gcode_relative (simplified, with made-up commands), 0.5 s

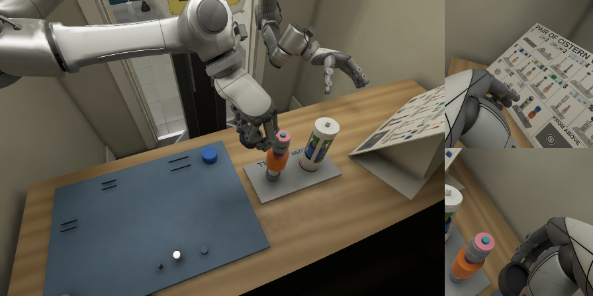R 553 -36 224, 0 -1 -100, 90 44 -1, 43, tips 14 20 134, 25 79 136, 7 80 135, -11 47 60. L 399 361 133, 89 -6 -46, -7 -100 0, 104, tips 9 10 133, 25 -112 135, 6 -113 135, -11 -113 131. Base. Camera 845 -191 600, -59 18 -79, 33 94 -3

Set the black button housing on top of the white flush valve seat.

T1 G91 G1 X9.6 Y126.8 Z36.9 A0.0 B-0.2 C25.2 S28.3
T1 M100 (thumb) 0.0 -0.1 -0.5
T2 G91 G1 X0.0 Y0.5 Z-0.2
